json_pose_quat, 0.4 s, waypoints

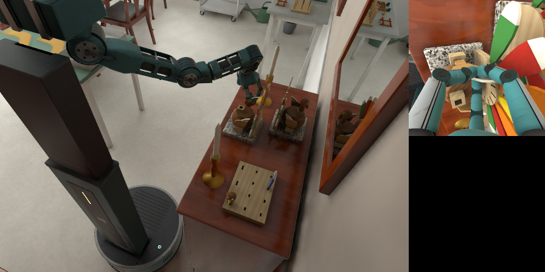R 490 -462 137, 2 -39 -92, -52 -79 32, 0, tips 0 -6 149, 5 3 150, -11 7 152. Base. Camera -431 -580 899, 61 23 -76, 39 -92 3
{"arm": {"position": [0.490, -0.462, 0.137], "rotation": [0.189, 0.943, -0.265, 0.064], "gripper": 0.000, "thumb": [0.000, -0.006, 0.149], "index": [0.005, 0.003, 0.150], "middle": [-0.011, 0.007, 0.152]}, "base": [0.000, 0.000, 0.000]}

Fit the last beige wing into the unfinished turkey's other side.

{"arm": {"position": [0.489, -0.461, 0.130], "gripper": 0.032, "thumb": [0.000, 0.015, 0.133], "index": [-0.026, -0.015, 0.122], "middle": [0.024, -0.014, 0.120]}}
